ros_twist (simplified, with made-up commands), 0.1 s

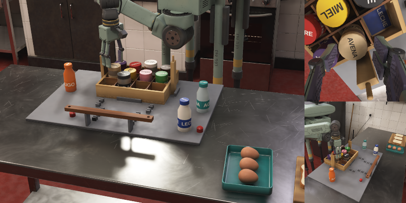R 554 -108 1010, 0 0 -100, 97 -26 0, 59. Base. Camera 1924 971 1738, -74 -49 -47, -54 84 -3

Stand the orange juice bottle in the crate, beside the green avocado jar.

twist: {linear: {x: 0.167, y: -0.017, z: 0.084}, angular: {x: 0.00, y: -0.01, z: 0.29}}
gripper: {position: 0.048}
cmd_vel: {linear: {x: 0.000, y: 0.000}, angular: {z: 0.00}}
